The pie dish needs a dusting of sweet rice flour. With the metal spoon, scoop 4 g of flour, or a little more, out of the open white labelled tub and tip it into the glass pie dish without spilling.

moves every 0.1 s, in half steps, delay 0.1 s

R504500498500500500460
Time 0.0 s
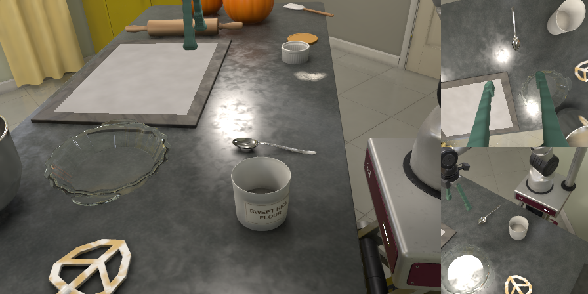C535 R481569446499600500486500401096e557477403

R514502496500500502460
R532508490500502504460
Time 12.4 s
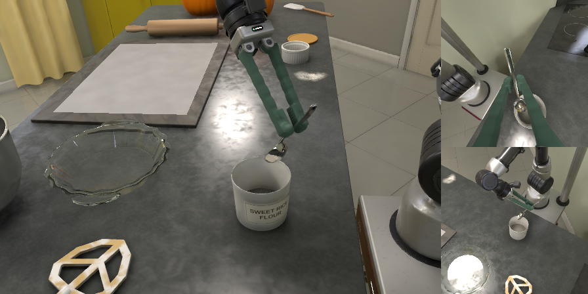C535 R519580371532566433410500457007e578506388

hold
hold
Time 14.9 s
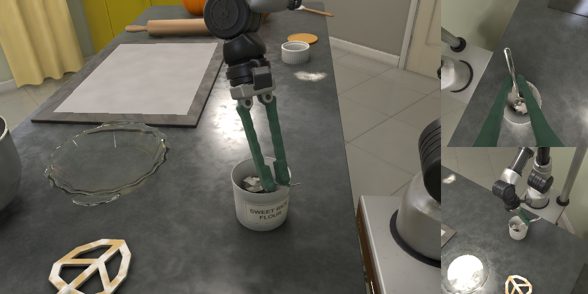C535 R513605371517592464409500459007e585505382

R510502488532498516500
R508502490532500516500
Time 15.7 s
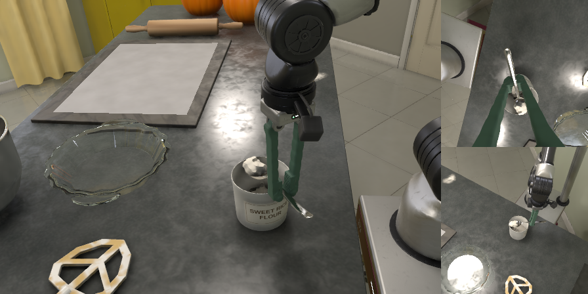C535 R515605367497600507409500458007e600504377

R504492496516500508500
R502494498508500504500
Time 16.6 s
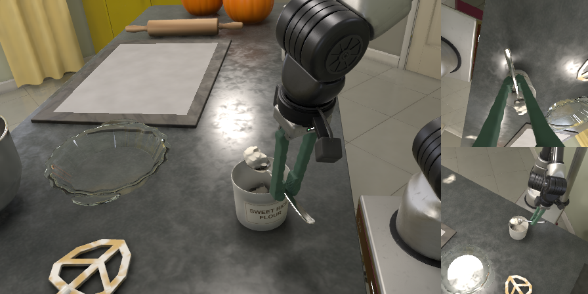C535 R516604366490597520409500458007e602504377

hold
hold
R486496508502498500500
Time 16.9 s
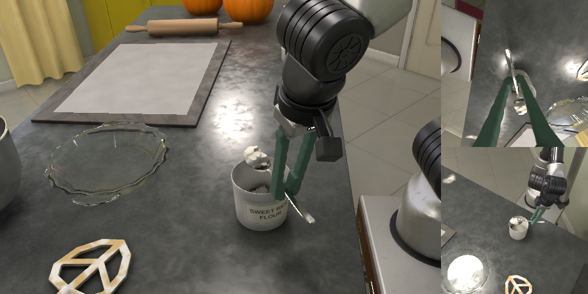C535 R516603366490597520409500458007e602504377

R466494518502496500500
R442492529502494500500
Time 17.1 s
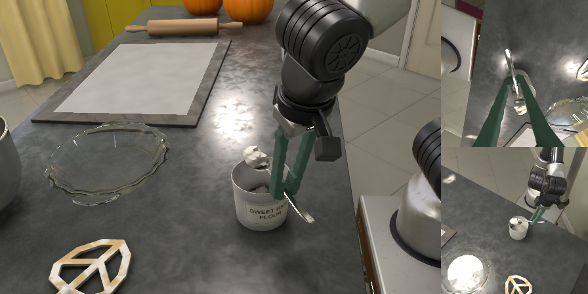C535 R515603367490597521409500458007e601504377

R428490537500492502500
R423492541502490502500
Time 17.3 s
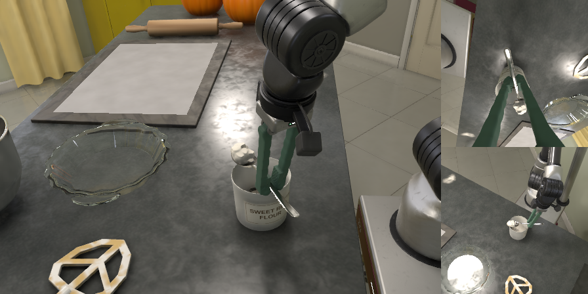C535 R508603370490597521410501456007e596504377

R423494543502490502500
R423500541502490502500
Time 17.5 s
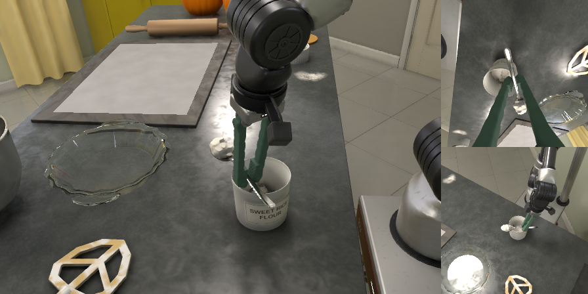C535 R497602375490597521412501452007e585505379

R423506541502490504500
R423512541502490504500
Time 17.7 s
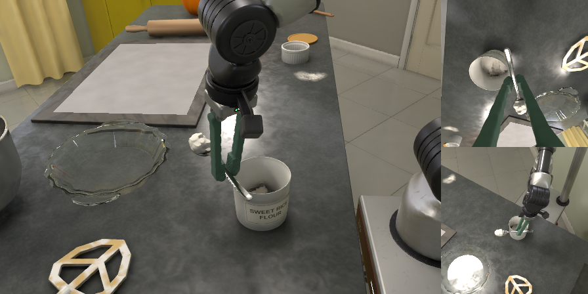C535 R489602380489597521414501449007e578506380

R422514539500490502500
R422514539496492502500e394530537
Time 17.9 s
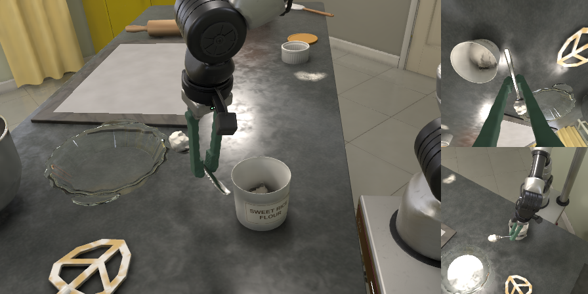C535 R482603383488597521416501446007e574506381

R424514539490492504500
R429510541484492504500
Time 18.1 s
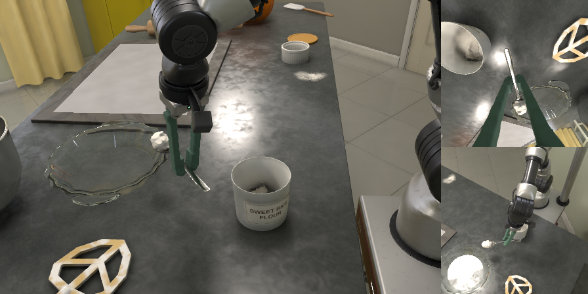C535 R473605387487597519417500444007e566508384

R430504537478492504500
R432500535474492504500
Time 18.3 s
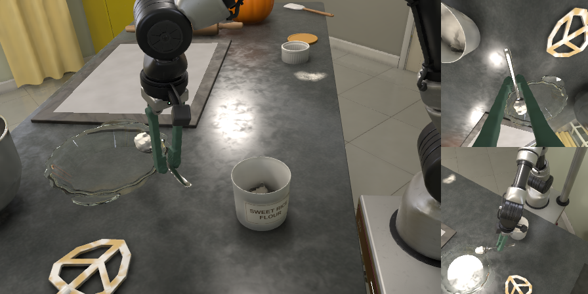C535 R465606392486598513419496441007e560511388

R440500533472492504500
R454498527476494504500
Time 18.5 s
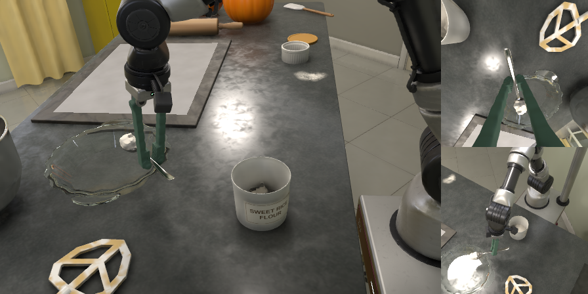C535 R455607396485599501421488439007e551515396

R468498518482496502500
R486498508492498502500
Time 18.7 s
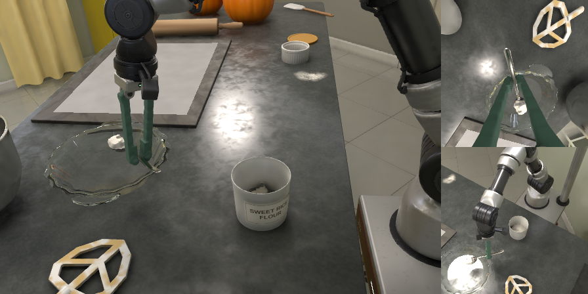C535 R451607399484598493422483439007e550517399

R496498502
hold
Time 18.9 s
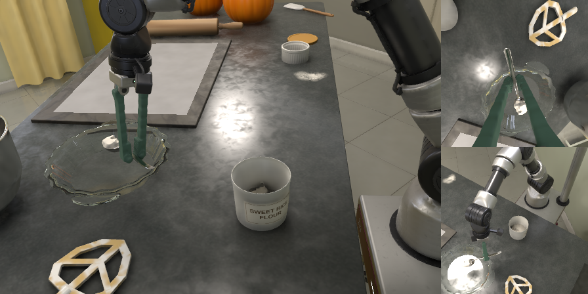C535 R449607400484598489423481439007e548518401

hold
R504498500
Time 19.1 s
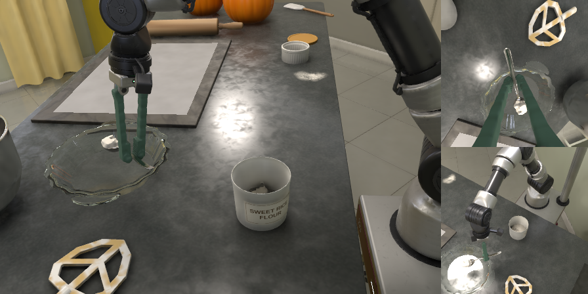C535 R449607400483598490423481439007e548518401

hold
R504496500496500500500
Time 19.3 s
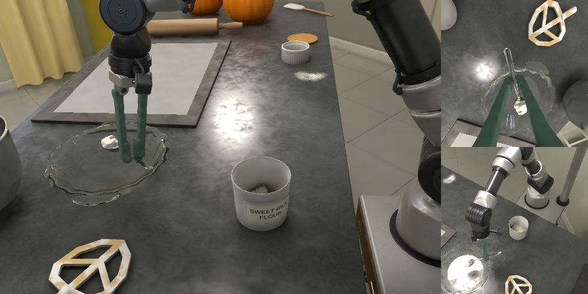C535 R449607400483598490423481439007e548518401

R504496502490500500500
R504498504482500500500
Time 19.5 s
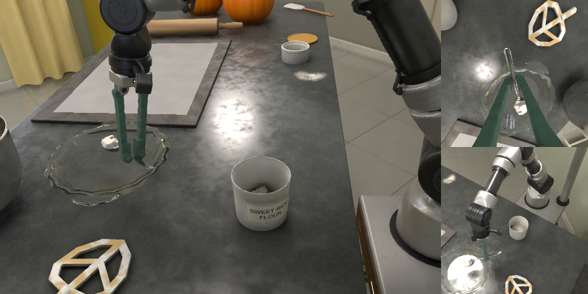C535 R449606400483598489423480439007e548518401

R504496506474500500500
R504494508468500500500
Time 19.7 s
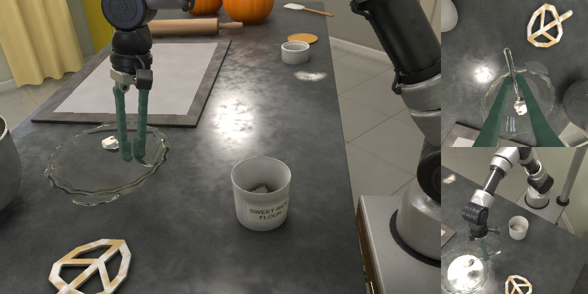C535 R449606400484597481423475441007e547520406

R504492510464500502500
R504494510462500502500
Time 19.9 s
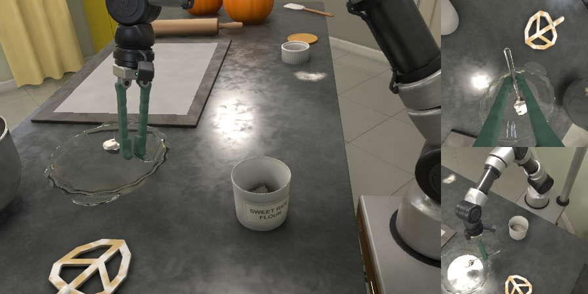C535 R449606401484594469423468445007e547521411

R504492510462500500500
R504492510464500500500
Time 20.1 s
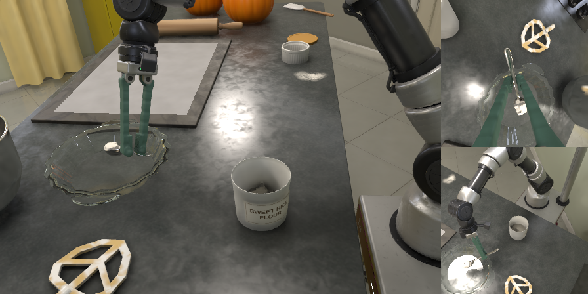C535 R449605402483590460423462448007e547523414

R504492512464502500500
R504492512464500500500
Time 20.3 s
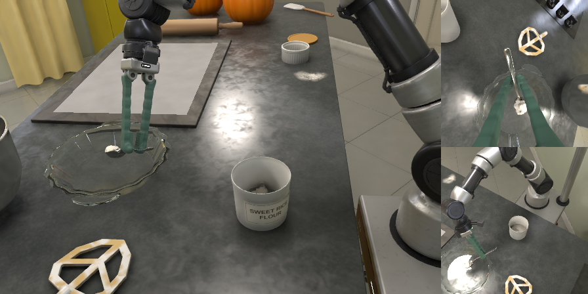C535 R449605404483584448423456454007e546526420

R504492514464500500500
R504490514462500500500
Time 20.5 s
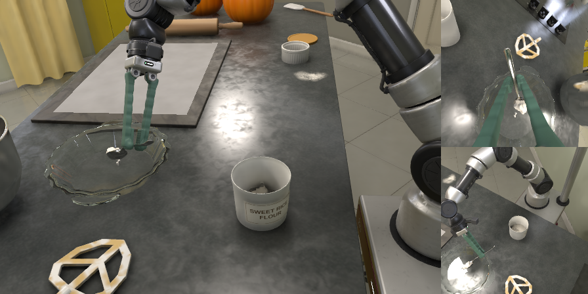C535 R449604405483576438423450460007e546530426

R504490516462500500500
R504492516464500500500e463584562
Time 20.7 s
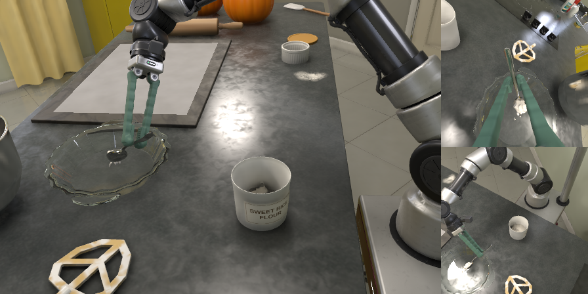C535 R449603407483567428423445468007e545534433

R502492518464500500500
R504492518464500502500
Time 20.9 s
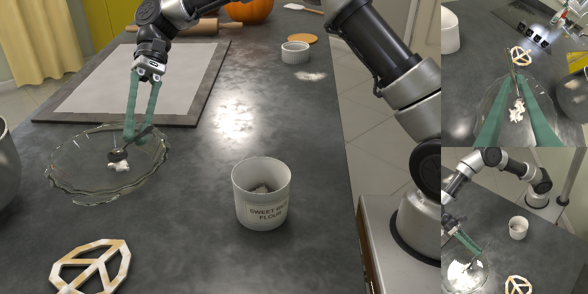C535 R449603409483557420423442475007e544540439

R504492518464500502500
R504492518464500500500
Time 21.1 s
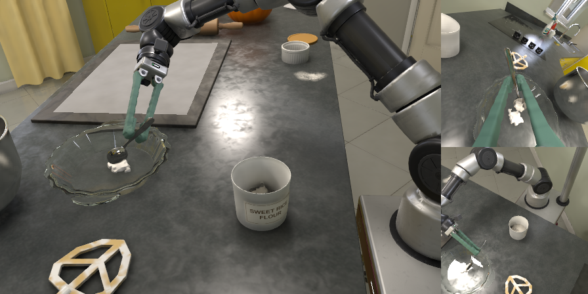C535 R449602411483546413423438483007e543546444

R504492518464500500500
R504494516468502500500
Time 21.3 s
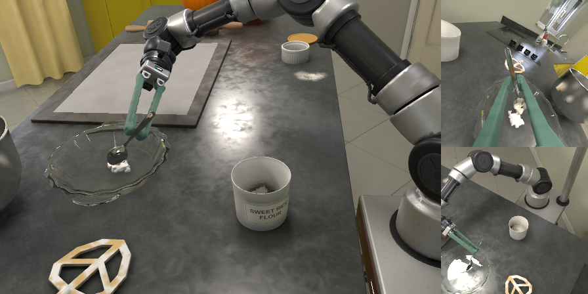C535 R449601414483531406423436493007e542555451

R504492514476502500500
R504494508484500500500
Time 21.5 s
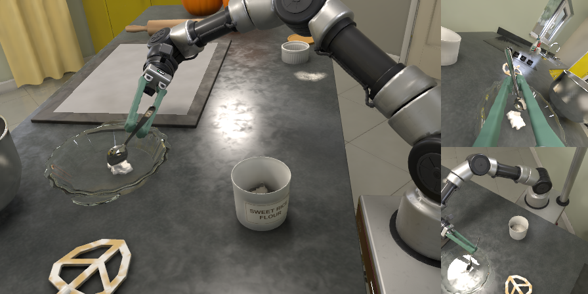C535 R449601415482522404423436499007e542558453

hold
hold
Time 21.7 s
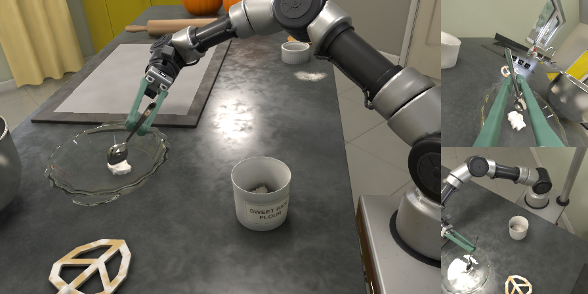C535 R449600416482516403423436503007e542561454

hold
hold
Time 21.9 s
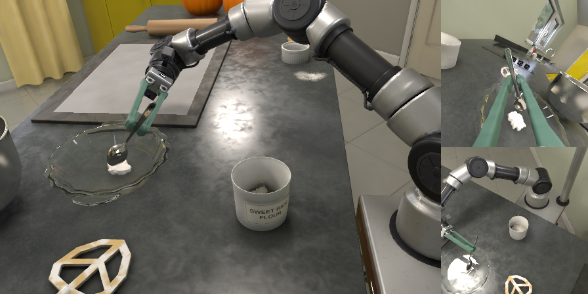C535 R449600416483515403423436504007e542562455

hold
R512492498506498502500
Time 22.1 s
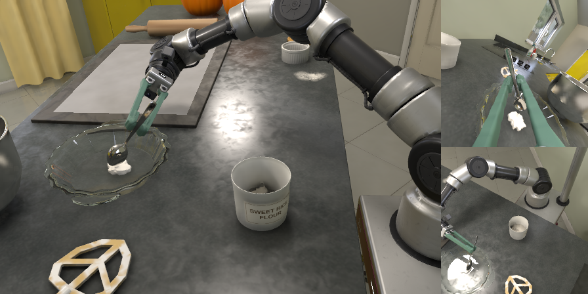C535 R449600416482516403423436504007e542562455

R520484498514496506500
R528476496524494508500
